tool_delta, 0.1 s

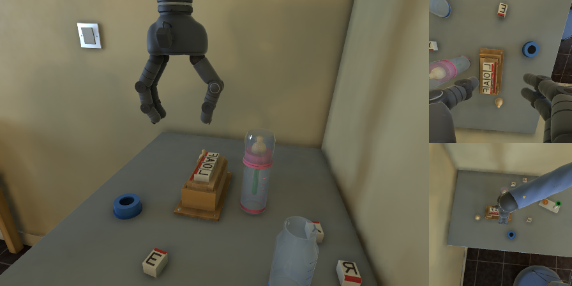R -63 149 482, 3 100 0, -98 3 20, 79, tips 0 -51 176, 15 51 178, -15 51 178. Base. Camera 365, 1 41 91, 100 -3 0

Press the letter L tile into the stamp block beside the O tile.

R499501495500500500501t500499500i500500500m500499500 B500500500
